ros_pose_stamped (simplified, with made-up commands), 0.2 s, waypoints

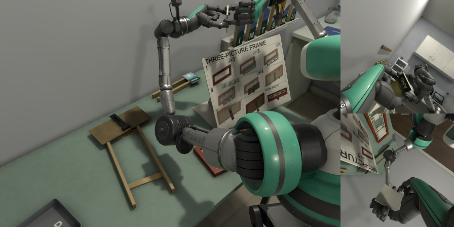R 580 141 383, 38 91 -16, -91 33 -26, 31, tips 15 14 124, 15 77 125, 6 43 68, -10 41 61, -21 41 55. L 589 145 365, -31 -94 -15, -91 34 -25, 32, tips 15 -15 125, 15 -78 125, 7 -45 62, -10 -43 56, -22 -42 51. Base. Camera -318 491 743, 75 -13 -64, -17 -99 0
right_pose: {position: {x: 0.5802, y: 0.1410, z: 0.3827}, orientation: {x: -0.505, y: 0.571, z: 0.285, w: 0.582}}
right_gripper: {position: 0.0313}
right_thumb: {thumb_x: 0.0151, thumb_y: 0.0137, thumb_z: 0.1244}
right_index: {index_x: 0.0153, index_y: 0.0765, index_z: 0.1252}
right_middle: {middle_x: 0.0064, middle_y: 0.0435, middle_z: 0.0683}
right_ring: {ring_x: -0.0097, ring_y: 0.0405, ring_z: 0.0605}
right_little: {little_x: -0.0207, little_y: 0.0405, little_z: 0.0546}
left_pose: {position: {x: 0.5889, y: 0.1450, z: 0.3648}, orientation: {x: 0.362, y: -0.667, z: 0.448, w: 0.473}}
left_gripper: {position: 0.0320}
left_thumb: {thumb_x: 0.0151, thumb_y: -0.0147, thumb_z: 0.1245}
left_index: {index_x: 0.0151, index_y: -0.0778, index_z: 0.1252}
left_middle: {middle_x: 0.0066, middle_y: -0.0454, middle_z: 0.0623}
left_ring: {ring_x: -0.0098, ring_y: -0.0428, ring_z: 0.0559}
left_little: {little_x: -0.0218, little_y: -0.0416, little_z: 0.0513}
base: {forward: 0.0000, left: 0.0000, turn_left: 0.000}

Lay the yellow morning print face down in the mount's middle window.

right_pose: {position: {x: 0.5803, y: 0.1408, z: 0.3826}, orientation: {x: -0.505, y: 0.570, z: 0.285, w: 0.582}}
right_gripper: {position: 0.0168}
right_thumb: {thumb_x: 0.0151, thumb_y: 0.0197, thumb_z: 0.1239}
right_index: {index_x: 0.0153, index_y: 0.0705, index_z: 0.1247}
right_middle: {middle_x: 0.0064, middle_y: 0.0435, middle_z: 0.0672}
right_ring: {ring_x: -0.0098, ring_y: 0.0405, ring_z: 0.0594}
right_little: {little_x: -0.0202, little_y: 0.0407, little_z: 0.0545}
left_pose: {position: {x: 0.5888, y: 0.1451, z: 0.3648}, orientation: {x: 0.361, y: -0.667, z: 0.448, w: 0.473}}
left_gripper: {position: 0.0166}
left_thumb: {thumb_x: 0.0153, thumb_y: -0.0274, thumb_z: 0.1224}
left_index: {index_x: 0.0163, index_y: -0.0665, index_z: 0.1244}
left_middle: {middle_x: 0.0067, middle_y: -0.0455, middle_z: 0.0622}
left_ring: {ring_x: -0.0099, ring_y: -0.0431, ring_z: 0.0557}
left_little: {little_x: -0.0215, little_y: -0.0416, little_z: 0.0513}
